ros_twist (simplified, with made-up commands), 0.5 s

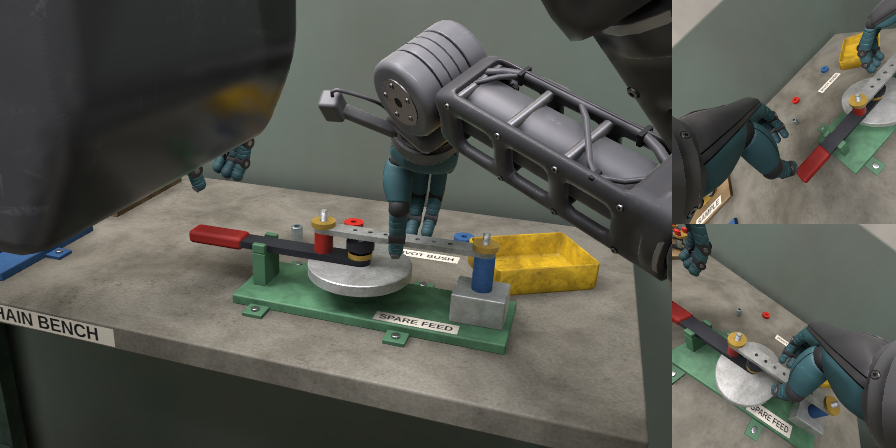R 456 -111 92, 3 10 -99, 99 12 4, 35, tips 15 22 124, 21 71 125, 4 72 125, -12 73 122. L 474 117 127, -1 0 -100, -96 30 1, 40, tips 15 -19 124, 21 -74 125, 4 -74 125, -12 -75 122. Base. Camera -218 -278 383, 87 31 -38, 34 -94 1

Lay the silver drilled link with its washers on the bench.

right_twist: {linear: {x: 0.000, y: 0.000, z: 0.000}, angular: {x: 0.00, y: 0.00, z: 0.00}}
right_gripper: {position: 0.003}
right_thumb: {thumb_x: 0.004, thumb_y: 0.049, thumb_z: -0.010}
right_index: {index_x: -0.002, index_y: -0.030, index_z: -0.005}
right_middle: {middle_x: 0.000, middle_y: -0.022, middle_z: -0.003}
right_ring: {ring_x: 0.000, ring_y: -0.023, ring_z: 0.000}
left_twist: {linear: {x: 0.000, y: 0.000, z: 0.000}, angular: {x: 0.00, y: 0.00, z: 0.00}}
left_gripper: {position: 0.040}
left_thumb: {thumb_x: 0.000, thumb_y: 0.000, thumb_z: 0.000}
left_index: {index_x: 0.000, index_y: 0.000, index_z: 0.000}
left_middle: {middle_x: 0.000, middle_y: 0.000, middle_z: 0.000}
left_ring: {ring_x: 0.000, ring_y: 0.000, ring_z: 0.000}
cmd_vel: {linear: {x: 0.000, y: 0.000}, angular: {z: 0.000}}
